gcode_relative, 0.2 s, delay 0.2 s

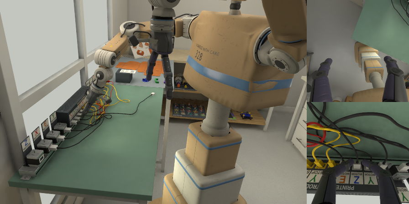R 551 -305 56, 40 -20 -89, 44 90 0, 19, tips 0 -18 146, 0 17 147. L 377 162 363, 0 0 -100, 0 -100 0, 126, tips 0 75 146, 0 -74 147. Base. Camera 623 712 583, -36 -84 -42, -93 37 5

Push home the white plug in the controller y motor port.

T1 G91 G1 X7.0 Y15.0 Z5.2 A0.2 B0.4 C0.0 S18.4
T2 G91 G1 X0.0 Y0.6 Z-0.1
